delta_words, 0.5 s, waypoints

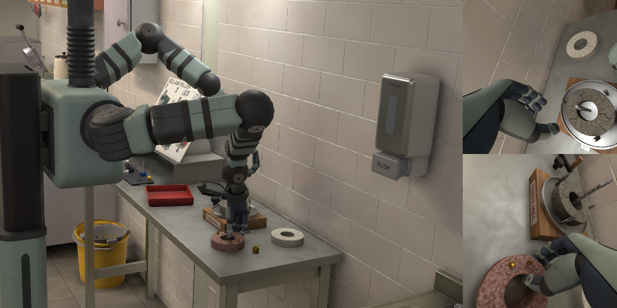R 29 629 1560, -8 96 -25, 27 27 93, 19, tips 13 21 104, 18 54 105, 4 53 105, -11 47 102. L 53 495 1732, -18 98 0, -98 -18 1, 32, tips 12 -17 105, 18 -62 106, 3 -62 106, -11 -62 103. Base. Camera 1394, 1 25 97, 100 -5 0

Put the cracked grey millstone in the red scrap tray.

R down 1 near 1 tipaway 0 close 15t501526490i499484494m500492497r500498499 L right 17 down 1 near 47 cw 16 tipleft 5 open 1t500500500i500500500m500500500r500500500 B500500500
